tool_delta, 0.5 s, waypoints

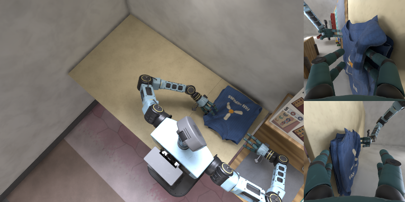R 456 1588 271, -73 27 63, -21 -96 18, 112, tips 19 -66 131, 19 66 131, -19 66 131, -19 -66 131. L 263 1618 476, 69 41 -59, -32 91 27, 44, tips 19 31 131, 19 -30 131, -19 -30 131, -19 30 131. Base. Camera 1700, -9 94 33, 100 9 0

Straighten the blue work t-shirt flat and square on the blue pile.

R499500500t500500500i500500500m500500500r500500500 L502506475499500500513t500507500i500493500m500494500r500506500
